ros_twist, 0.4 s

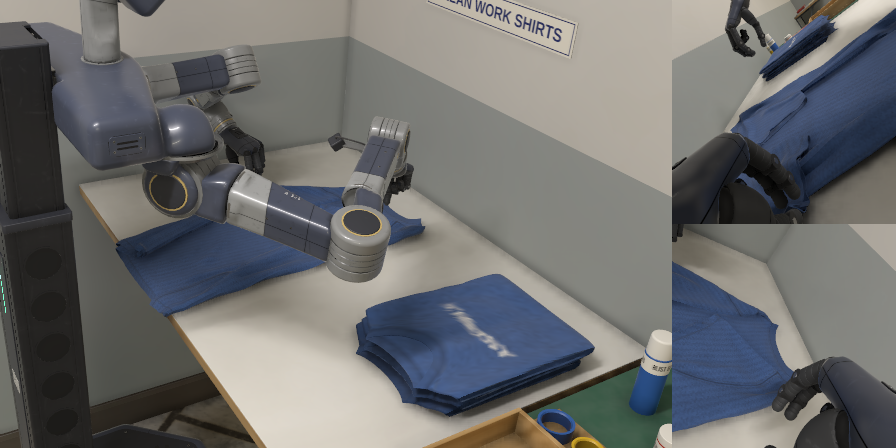R 548 -137 947, 5 5 -100, 70 71 7, 31, tips 15 24 124, 24 70 125, 6 70 125, -10 40 66, -22 40 59. L 461 284 830, 9 -28 -95, -30 91 -30, 6, tips 15 -35 124, 24 -57 125, 6 -56 125, -10 -41 66, -21 -39 60. Base. Camera -379 -1302 1692, 51 72 -47, 84 -54 7

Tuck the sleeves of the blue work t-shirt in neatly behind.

right_twist: {linear: {x: -0.001, y: -0.001, z: 0.000}, angular: {x: 0.00, y: 0.00, z: 0.00}}
right_gripper: {position: 0.031}
right_thumb: {thumb_x: 0.000, thumb_y: 0.000, thumb_z: 0.000}
right_index: {index_x: 0.000, index_y: 0.000, index_z: 0.000}
right_middle: {middle_x: 0.000, middle_y: 0.000, middle_z: 0.000}
right_ring: {ring_x: 0.000, ring_y: 0.000, ring_z: 0.000}
right_little: {little_x: 0.000, little_y: 0.000, little_z: 0.000}
left_twist: {linear: {x: 0.003, y: -0.006, z: 0.006}, angular: {x: 0.20, y: 0.05, z: 0.00}}
left_gripper: {position: 0.000}
left_thumb: {thumb_x: 0.000, thumb_y: -0.014, thumb_z: 0.000}
left_index: {index_x: 0.000, index_y: 0.017, index_z: 0.001}
left_middle: {middle_x: 0.000, middle_y: 0.018, middle_z: 0.000}
left_ring: {ring_x: 0.000, ring_y: 0.000, ring_z: 0.000}
left_little: {little_x: 0.000, little_y: 0.000, little_z: 0.000}
cmd_vel: {linear: {x: 0.000, y: 0.000}, angular: {z: 0.000}}
